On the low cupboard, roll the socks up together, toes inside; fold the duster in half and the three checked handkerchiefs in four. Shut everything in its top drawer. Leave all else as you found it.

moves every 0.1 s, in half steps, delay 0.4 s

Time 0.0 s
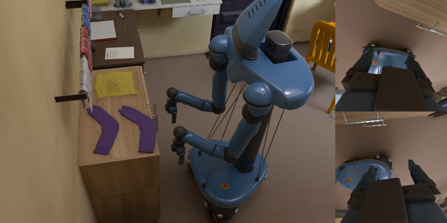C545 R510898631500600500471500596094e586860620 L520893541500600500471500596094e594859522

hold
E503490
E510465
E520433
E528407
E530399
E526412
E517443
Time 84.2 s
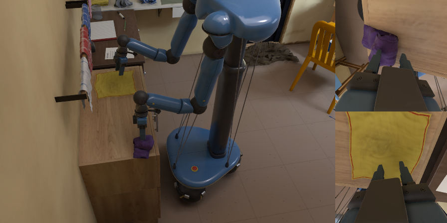C545 R424815652480598493450496586045e510787658 L469822523502597477489523597054e543790551

L502518500
L500514500
hold
hold
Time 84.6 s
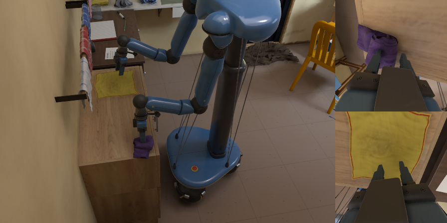C545 R424815652480598493450496586045e510787658 L470829523503597477489524597054e544790551

hold
L500504500500500500492
hold
hold
hold
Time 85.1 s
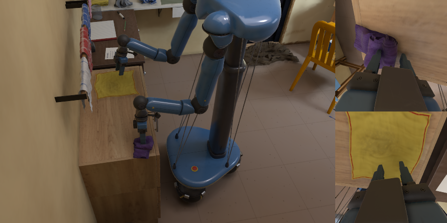C545 R424815653480598493450496586045e510787658 L470831523503597476489524597054e545790551

hold
hold
L500504498500500498492
L501504496496500499500
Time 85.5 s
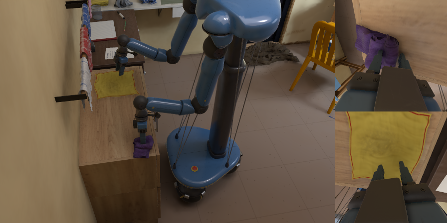C545 R424815652480598493450496586045e510787658 L470831523502597475489525596047e545790551

L501504494496500499490
L501504492498500500490
L501504492500500500491
L502502490
L502504490502500498490
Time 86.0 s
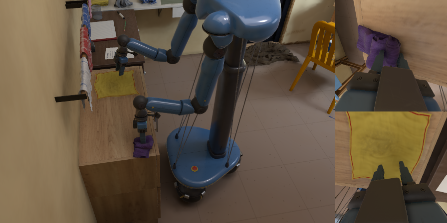C545 R424815652480598493450496586045e510787658 L469830522503597474489526596040e545790551

L502504490502500498490
L502504490500500500491
L502504490500500500492
L501504492500500500493
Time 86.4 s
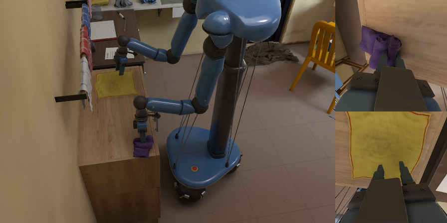C545 R424815653480598493450496586045e510787658 L470830521503596472489528595024e545790551

L501504496500500500493
L500504498500500500493
hold
hold
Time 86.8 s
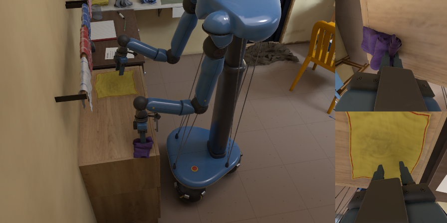C545 R424815653480598493450496586045e510787658 L470830519503596472489528595014e545790551

hold
L501496506512504500500
L499488516524506503500
L497486524526506505500
L496488530521504506500
L497492536519502508500
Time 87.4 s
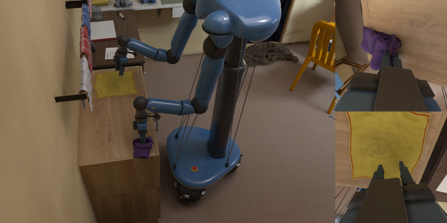C545 R424815653480598493450496586045e510787658 L470829519503596472489528595012e545790551

L496494542519500508500
L494494540517500507500
L496494532517502507500
L496492522519502508500
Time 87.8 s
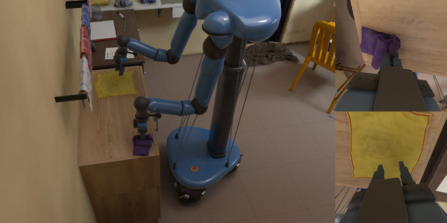C545 R424815652480598493450496586045e510787658 L470827524499599488492511599012e545790550

L498490512521502508500
L499488506523502508500
L500488502523504508500
L498486500523504508500
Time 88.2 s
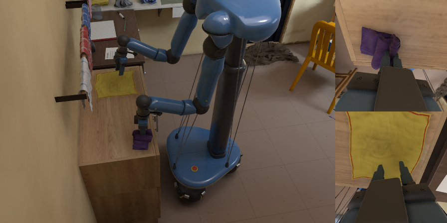C545 R424815652480598493450496586045e510787658 L469826532493600501493498600012e547790551

L498486498523502508500
L500490498513502505500
L500496498
hold
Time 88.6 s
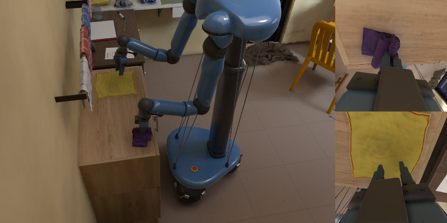C545 R424815652480598493450496586045e510787658 L468823534488598516495483598012e547790550

hold
L500500500502500500500
hold
hold
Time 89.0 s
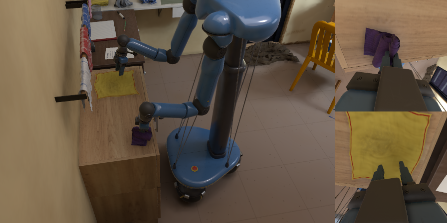C545 R424815652480598493450496586045e510787658 L468821533484595528498471596012e546790549

hold
hold
hold
hold
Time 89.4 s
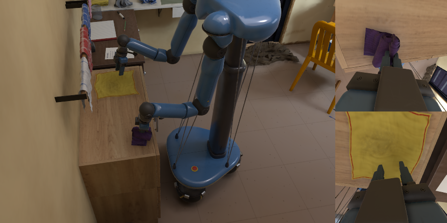C545 R424815652480598493450496586045e510787658 L468821533484594529497471596012e546790549

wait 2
L498496500507500507500
L498494500514500513500
L500494500519500510500
L500496498520502504500
L501496494520502500500
L501496494520502500500
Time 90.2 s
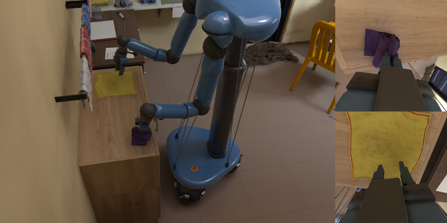C545 R424815652480598493450496586045e510787658 L468821533482594530498469595012e547790549

L501496492520502502500
L502498490518502503500
L502500488513504505500
L501502484509504506500
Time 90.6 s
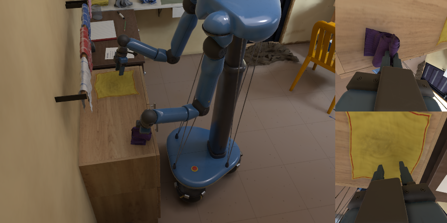C545 R424815652480598493450496586045e510787658 L468820532479587545500454589012e546790547

L502506480509502506500
L502510478509502506500
L501512476507504505500
L501510476507504503500
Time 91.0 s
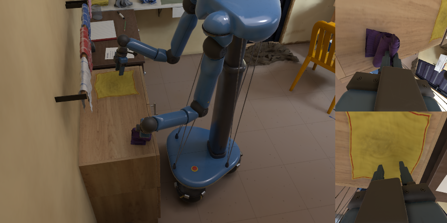C545 R424815652480598493450496586045e510787658 L468820530478581555503444583012e544789544

L503510476504502503500
L502510478
L502510478
L503510476
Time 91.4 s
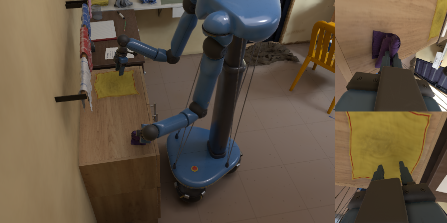C545 R424815652480598493450496586045e510787658 L468822525475575561508439579012e543789542

L503510476
L502510478502500500500
hold
L501502496
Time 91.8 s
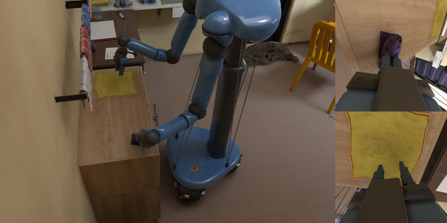C545 R424815652480598493450496586045e510787658 L469824521475574562509438578011e541788539

hold
hold
L498500498488500510512
L497502495480500519500
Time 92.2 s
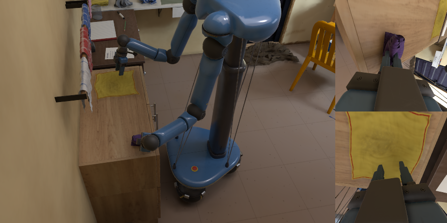C545 R424815652480598493450496586045e510787658 L469826516475574563509437577012e540787536

L498500498485502515500
L498500498490502508500
L498500491493500505500
L499500485495500505500
L500500480495500505500
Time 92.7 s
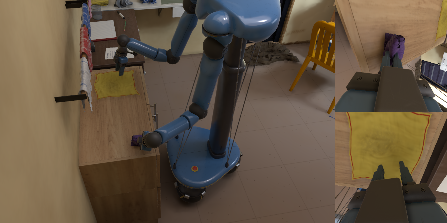C545 R424815652480598493450496586045e510787658 L469826516469577556514445583012e542788539

L503500476495500503500
L503498474495500503500
L501494474493500505500
L500480480493500505500
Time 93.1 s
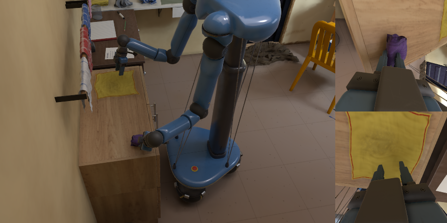C545 R424815652480598493450496586045e510787658 L468826513466578552517450585024e543789540

L498468487493498503512
L494462497487498493500
L490464508480498486500
L485466513476496485500
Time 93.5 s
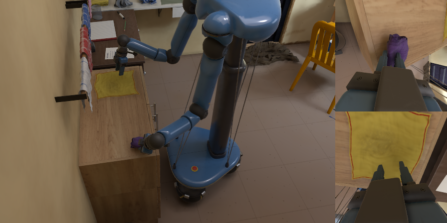C545 R424815652480598493450496586045e510787658 L469825508463579549518455587024e543788539

L483472515476496485500
L480484519478502490500
L479494523481508492500
L476498528482514497500
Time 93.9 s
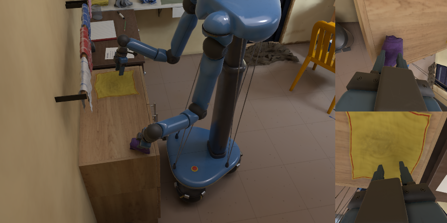C545 R424815652480598493450496586045e510787658 L467817508467586539515464592036e542788539

L474500532484520501500
L471500535483522503500
L468500539483522505500
L465500542480522506500
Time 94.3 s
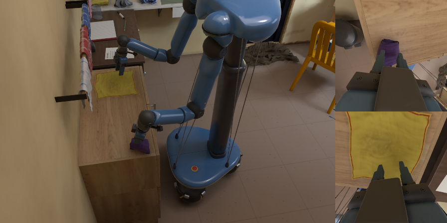C545 R424815652480598493450496586045e510787658 L462814512475594524515479597036e539788540

L465500544480522506500
L465500546483522505500
L462500548483522505500
L462500550481522504500
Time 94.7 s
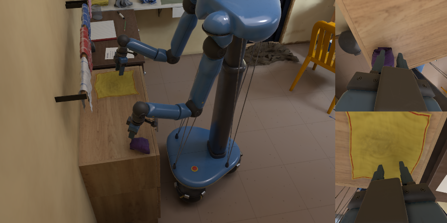C545 R424815652480598493450496586045e510787658 L456814520476596515532493595036e537788543

L464498550481522504500
L464498548480522506500
L465500546481522504500
L466500549486526497500
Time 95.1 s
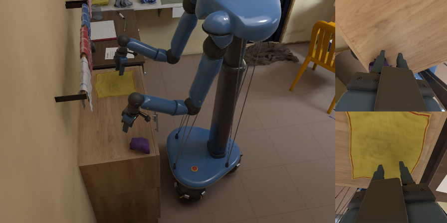C545 R424815652480598493450496586045e510787658 L448814531474596506547508588036e535788547

L468500551493532493500
L470502551496534489500
L472504552496534487500
L471502554494534487500
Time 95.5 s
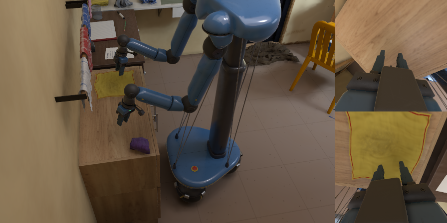C545 R424815652480598493450496586045e510787658 L440814542472596496561521576036e531787550

L472502552494532487500
L478502543496526487500
L486502532499520485500
L489502526499518485500
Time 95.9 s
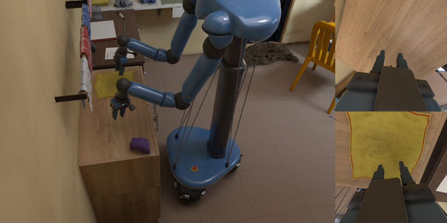C545 R424815652480598493450496586045e510787658 L433815553480598499580517557036e522784553

L487500524498516487500
L493500515500508492500
hold
hold
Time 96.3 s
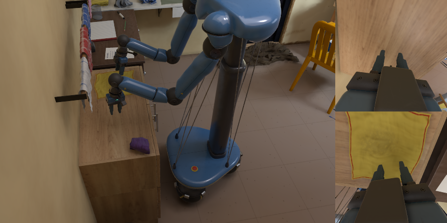C545 R424815652480598493450496586045e510787658 L429816561489599499590510541036e512779556

hold
hold
hold
R500500498
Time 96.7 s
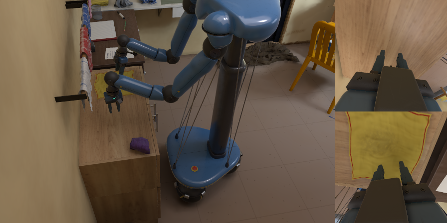C545 R424815652480598493450496586045e510787658 L427816565496600499594505535036e507776558

R501500496 B500498500
R501498494 B500497500
R501498492 B500496500
R502500490 B500495500
R504500489 B500493500
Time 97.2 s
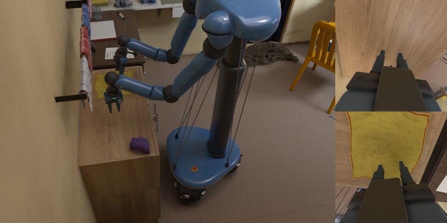C545 R424815652480598493450496586045e510787658 L427816564495600499594505535036e507776558

R505500487 B500493500
R503500484 B500492500
R503500482 B500491499
R504500480 B500490499
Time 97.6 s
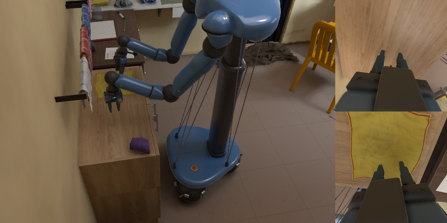C545 R424815652480598493450496586045e510787660 L427816566495600499594505535036e507776559

R504500478 B500489500
R504498476 B500488500
R505498474 B500487500
R505500472 B500487500
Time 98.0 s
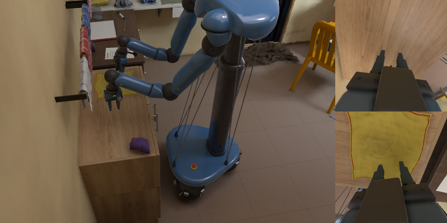C545 R424815652480598493450496586045e510787662 L426816570495600499594505535036e506776563

R505500472 B501486500
R506500471 B501485499
R506500471 B500485500
R506500471 B500485500
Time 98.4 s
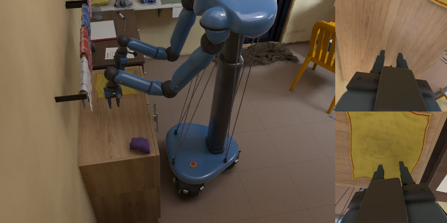C545 R424815652480598493450496586045e509787666 L425816575495600499594505535036e505776568

R508498469 B500484500
R508498467 B500483499
R506500467 B500483500
R506500467 B500483500
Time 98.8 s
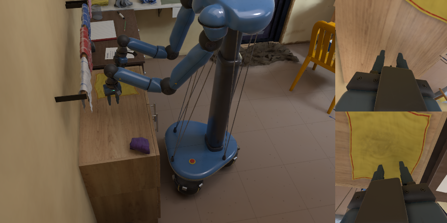C545 R423815652480598493450496586045e508787671 L423816581495600499594505535036e504776575

R506500467 B500483500
R506500467 B500484499
R506498467 B500484499
R506498467 B500484500
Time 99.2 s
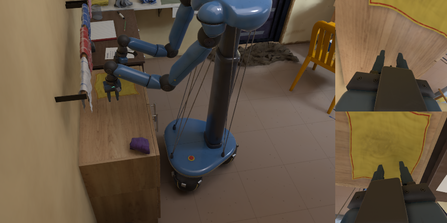C545 R424815652480598493450496587045e507787676 L422816589495600499594505535036e502776582

R506500469 B500484500
R506500469 B500484500
R506498469 B500484499
R505498471 B500485500
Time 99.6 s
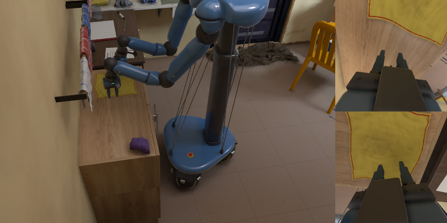C545 R424815652480598493450496587045e505787681 L421816596495600499594505534036e501776589

R507500473 B500486500
R507500471 B500486500
R505500472 B500486499
R505498474 B500487500
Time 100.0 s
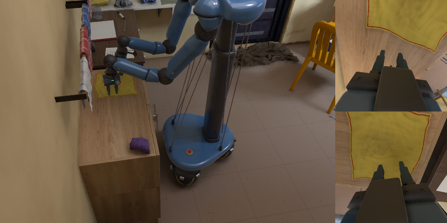C545 R424815652480598493450496587045e504786686 L419816603495600499594505534036e500776596

R504498478 B500488500
R504500478 B500489500
R504500478 B500490499
R503498482 B500492500
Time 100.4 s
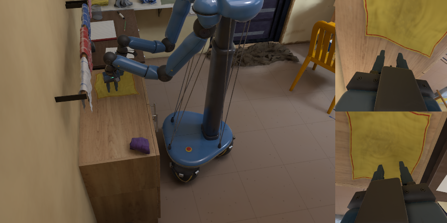C545 R424815652480598493450496587045e502786690 L418816610495600499594505534036e498776602

R503498484500498500500 B500493500
R505500485 B500493500
R504500489 B500494500
R501500492 B500495500
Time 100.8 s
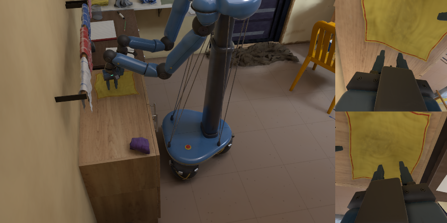C545 R424815652480598493450496587045e501785693 L417816615495600499594505534036e497776607

R501500492 B500496500
B500497500
R501498496
hold
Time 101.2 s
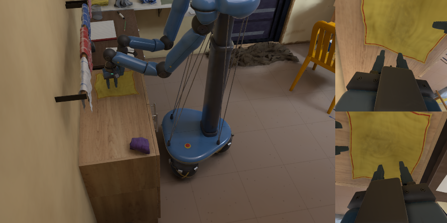C545 R424815652480598493450496586045e500785695 L417816618495600499594505534036e497776610

hold
hold
hold
hold
